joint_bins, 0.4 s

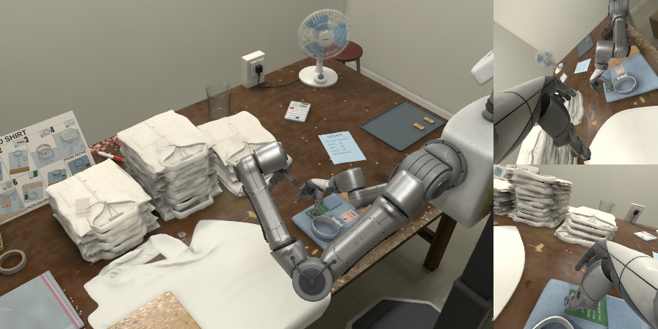R joints 24 0 -68 86 -16 -68 94, 510 185 58, 8 39 -92, 99 -10 4, 38, tips 12 13 134, 17 87 136, 7 47 80, -11 44 71. L joints 4 53 25 114 -94 95 126, 448 400 342, 23 7 -97, -40 92 -3, 104, tips 9 10 133, 25 -112 135, 6 -113 135, -11 -113 131. Torso joints 823. Base. Camera -369 1155 1373, 60 -47 -65, -61 -79 0

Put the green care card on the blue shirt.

141 121 120 113 128 123 132 93 128 128 128 128 128 128 128 128 128 128 128 128 128 128 128 128 128 128 128 255 128 128 128 128 128 128 128 128 128 128 128 128 128 128 128 128
